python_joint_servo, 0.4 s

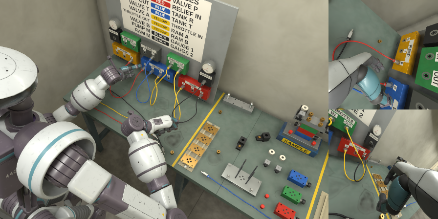R joints 32 49 -38 139 -13 -106 80, 541 -294 928, 28 -22 -94, 74 -57 35, 19, tips 25 31 133, 25 85 135, 9 54 93. L joints 37 11 -21 108 -7 -78 165, 798 126 921, 92 -32 -22, 0 -57 82, 93, tips 21 -3 153, 33 -116 155, 9 -118 154. Torso joints 501. Base. Camera -68 -651 2067, 50 32 -80, 56 -83 2
right.servo_j([0.552, 0.852, -0.660, 2.420, -0.225, -1.844, 1.392])
right.gripper.move(0.019)
right.move_thumb(0.025, 0.031, 0.133)
right.move_index(0.025, 0.085, 0.135)
right.move_middle(0.009, 0.054, 0.093)
left.servo_j([0.652, 0.186, -0.371, 1.884, -0.115, -1.364, 2.874])
left.gripper.move(0.093)
left.move_thumb(0.021, -0.003, 0.153)
left.move_index(0.033, -0.116, 0.155)
left.move_middle(0.009, -0.118, 0.154)
torso.move(0.501)
base.move(0.000, 0.000, 0.000)

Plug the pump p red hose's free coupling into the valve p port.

right.servo_j([0.551, 0.852, -0.659, 2.420, -0.224, -1.843, 1.392])
right.move_thumb(0.025, 0.030, 0.133)
right.move_index(0.025, 0.086, 0.135)
right.move_middle(0.009, 0.054, 0.092)
left.servo_j([0.656, 0.187, -0.383, 1.870, -0.119, -1.356, 2.886])
left.gripper.move(0.061)
left.move_thumb(0.021, -0.020, 0.153)
left.move_index(0.033, -0.098, 0.155)
left.move_middle(0.009, -0.100, 0.154)
